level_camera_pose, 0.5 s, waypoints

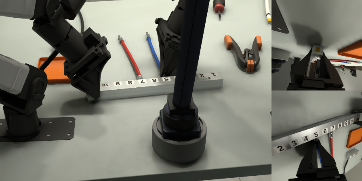R 62 556 858, -41 91 -6, -90 -41 -15, 10. L -95 561 799, 62 78 10, -16 0 99, 30. Camera 578, 0 58 82, 100 1 0
R515639465459591494410459485010 L476640450562578510484500599030

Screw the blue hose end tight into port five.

R514639464531595507407532485000 L476640450562578510484500599020
